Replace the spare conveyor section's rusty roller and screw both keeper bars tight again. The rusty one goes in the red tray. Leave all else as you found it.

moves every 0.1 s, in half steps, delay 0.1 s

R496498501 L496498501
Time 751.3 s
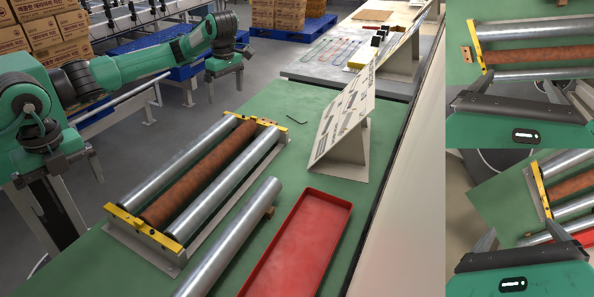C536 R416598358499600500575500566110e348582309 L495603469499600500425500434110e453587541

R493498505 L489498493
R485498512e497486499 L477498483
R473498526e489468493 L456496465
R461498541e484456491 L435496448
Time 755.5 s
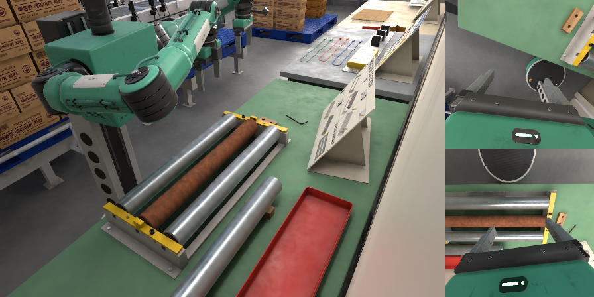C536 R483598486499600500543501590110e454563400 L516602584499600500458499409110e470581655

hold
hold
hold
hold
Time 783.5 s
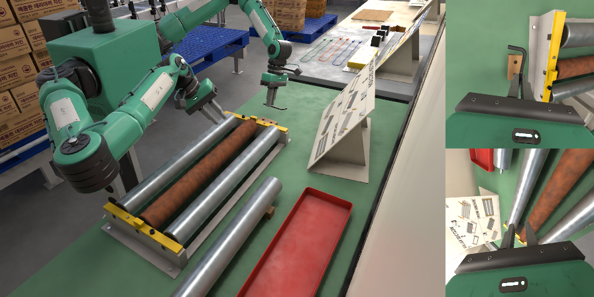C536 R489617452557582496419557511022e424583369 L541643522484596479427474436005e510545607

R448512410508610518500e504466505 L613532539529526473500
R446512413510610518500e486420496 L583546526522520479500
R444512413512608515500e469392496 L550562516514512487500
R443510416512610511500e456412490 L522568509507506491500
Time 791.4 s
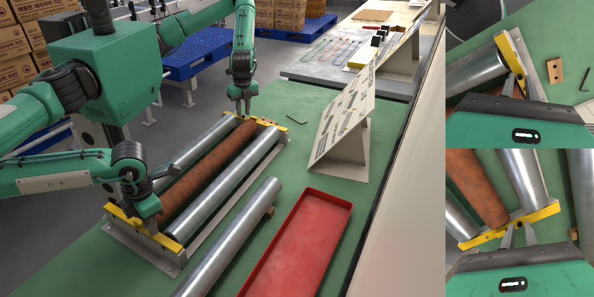C536 R444644372500600500564500423022e353581357 L511645510500600501594500534023e516549593

R497504503500502500478 L499502503500500500476
hold
hold
hold
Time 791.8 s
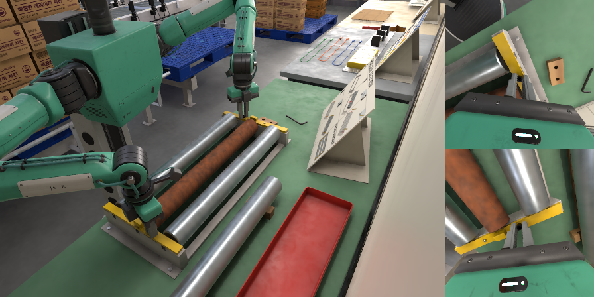C536 R443646372500600500563500422012e353581357 L511646510500600501594500534012e516550592

R499498503500492500500 L499498503500492500500
R499498503500450500500 L499498503500452500500e502502499
R499498503500404500500 L499498503500406500500
R499496503500382500500 L499498503500382500500
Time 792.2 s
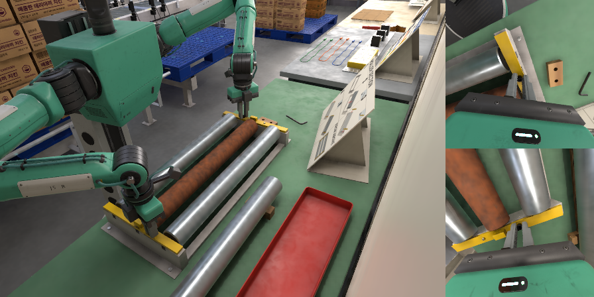C536 R443646372500600500574500432012e353581357 L511646510500600501588500547012e516550592

R499496503500378500500 L499498503500378500500e497488492
R499496503500378500500 L499498503500378500500
R499496503500378500500e504496501 L499498503500376500500
R497496503500378500500 L499498503500376500500
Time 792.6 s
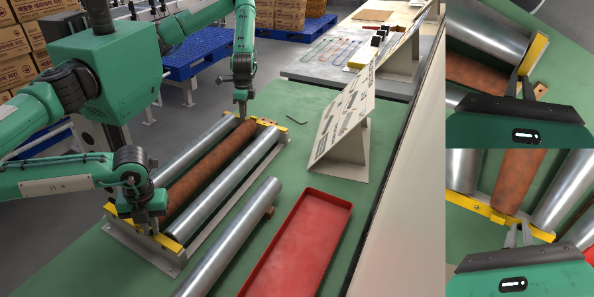C536 R444646371500600500599500513012e353581357 L511646509499600500522500598012e515547591

R496496501498376501500 L499498503500376500500e495486491
R496496501498376501500e504498501 L499498503500378500500
R496496501499378503500 L499498504500378500500
R496496501499378503500 L499498504500378500500e495482487
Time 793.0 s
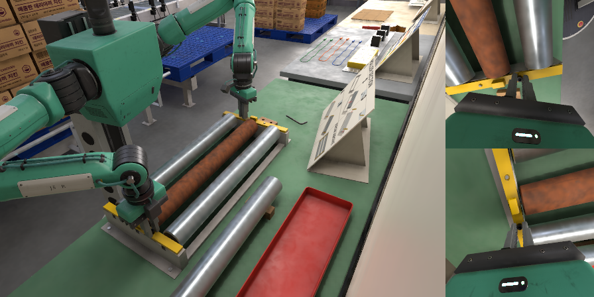C536 R444646372501600500552500585012e352581357 L511646509499600500437500578012e514543590

R496496501499378503500 L499498504500378500500
R496496501498376501500 L499498504502378499500e501500496
R496496499498378501500 L499498504502378499500e504512501
R496496499498378501500 L499498504500376500500
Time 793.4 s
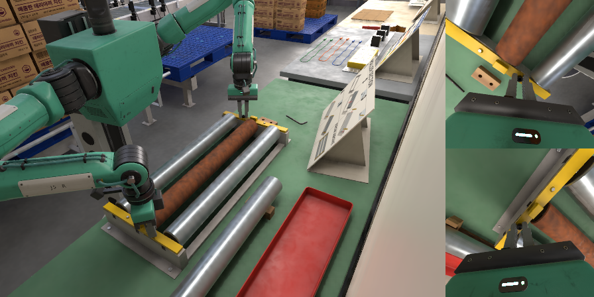C536 R444646372500600500466500594012e353581357 L511646509500600499400500501012e513540588

R496496499498378501500 L499498503500376500500e501500497
R496496499498378501500e506494498 L499498503500378500500e503506503
R497496499498376501500 L498498505500378500500
R497496499498378501500 L497498503500378500500e497490492
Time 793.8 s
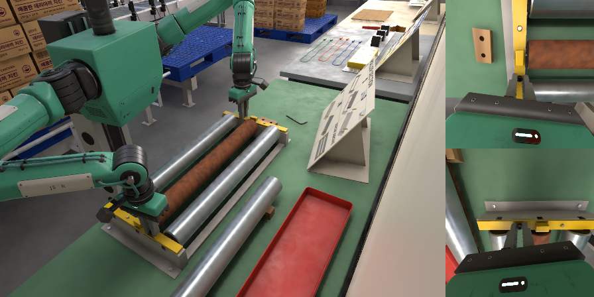C536 R444646372500600501406500533012e352581357 L511646509500600500437500422012e513541588

R497496499498378501500 L497498503500376500500e503508503
R497496499498378501500 L497498503500378500500
R497496499497376499500 L497498503498378501500e498492494
R499496498497376499500 L497498503500376500500e505510502
